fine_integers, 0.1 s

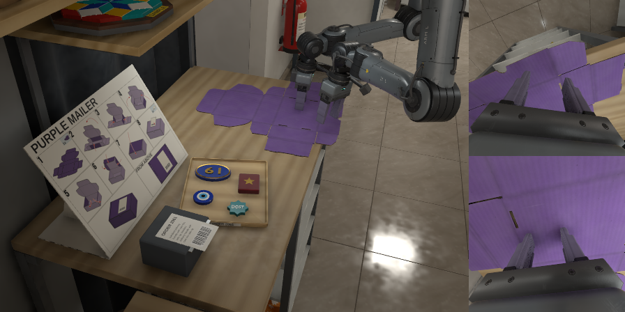R 370 18 15, 5 1 -100, -16 99 0, 50. L 250 129 49, 12 7 -99, 40 91 11, 60. Base. Camera 16 1374 771, 33 -74 -58, -91 -41 1
37022,1818,1549,-2418,30853,58,4991,24991,12912,4942,6319,29731,1358,6005,0,0,0

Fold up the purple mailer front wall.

37019,1815,449,-2421,30828,102,4992,24572,12622,5142,9162,29002,1422,6005,-5,-4,0
